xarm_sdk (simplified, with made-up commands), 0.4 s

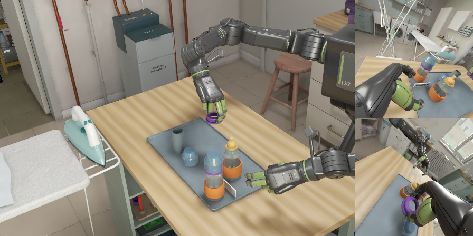R 532 -293 1001, 1 0 -100, 31 95 1, 43, tips 14 16 124, 24 72 125, 6 75 126, -9 41 58, -21 41 52. L 615 -45 936, -21 -81 -55, -97 25 0, 70, tips 15 -4 124, 23 -89 126, 6 -90 125, -9 -40 66, -22 -39 59. Base. Camera 1434 517 1774, -56 -63 -54, -71 70 -8
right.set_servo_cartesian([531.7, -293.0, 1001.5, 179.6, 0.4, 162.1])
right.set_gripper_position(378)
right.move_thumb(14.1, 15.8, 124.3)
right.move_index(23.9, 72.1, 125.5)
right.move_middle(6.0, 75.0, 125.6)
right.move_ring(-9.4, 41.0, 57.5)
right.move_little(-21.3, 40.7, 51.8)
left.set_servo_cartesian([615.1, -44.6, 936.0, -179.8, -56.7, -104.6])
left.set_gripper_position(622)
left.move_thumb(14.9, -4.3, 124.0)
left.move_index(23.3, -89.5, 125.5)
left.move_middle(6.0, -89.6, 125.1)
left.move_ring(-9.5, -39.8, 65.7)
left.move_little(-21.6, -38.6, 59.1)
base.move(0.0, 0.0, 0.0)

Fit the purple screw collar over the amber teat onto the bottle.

right.set_servo_cartesian([564.5, -215.0, 1019.1, 179.6, 0.8, 178.3])
right.set_gripper_position(245)
right.move_thumb(20.1, 54.9, 111.3)
right.move_index(21.5, 49.8, 119.2)
right.move_middle(5.6, 54.2, 118.1)
right.move_ring(-10.5, 41.8, 56.7)
right.move_little(-21.0, 40.8, 51.6)
left.set_servo_cartesian([598.3, -97.0, 918.1, -179.7, -64.6, -103.3])
left.set_gripper_position(626)
left.move_thumb(14.6, -4.4, 123.9)
left.move_index(23.3, -89.7, 125.5)
left.move_middle(6.0, -89.7, 125.1)
left.move_little(-21.1, -39.1, 58.6)
base.move(-0.1, 0.1, 0.0)
